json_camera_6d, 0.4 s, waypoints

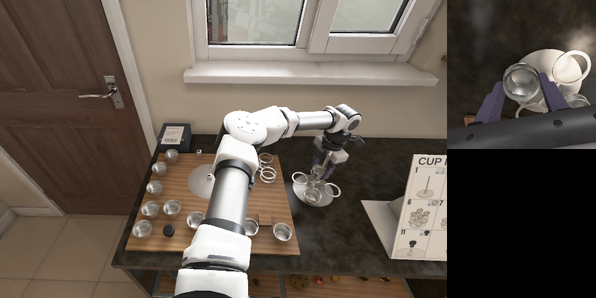R 348 75 767, 0 73 69, 29 66 -70, 52. Base. Head -15 43. Camera 635, 0 -73 -68
{"arm": {"position": [0.348, 0.075, 0.767], "rotation": [0.958, -0.195, 0.210, 0.287, 0.657, -0.697], "gripper": 0.052}, "base": [0.000, 0.000, 0.000], "head": [-0.263, 0.749]}

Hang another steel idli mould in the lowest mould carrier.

{"arm": {"position": [0.348, 0.079, 0.771], "rotation": [0.958, -0.196, 0.209, 0.287, 0.658, -0.696], "gripper": 0.064}, "base": [0.000, 0.000, 0.000], "head": [-0.263, 0.749]}
